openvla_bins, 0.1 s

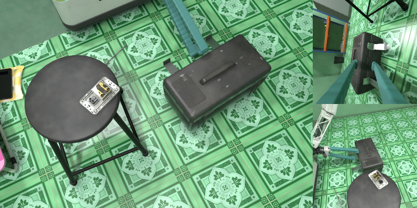R 169 -227 1329, 48 86 18, -24 -7 97, 78. Camera 1315, -4 -39 -92

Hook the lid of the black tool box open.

131 134 127 127 129 128 105
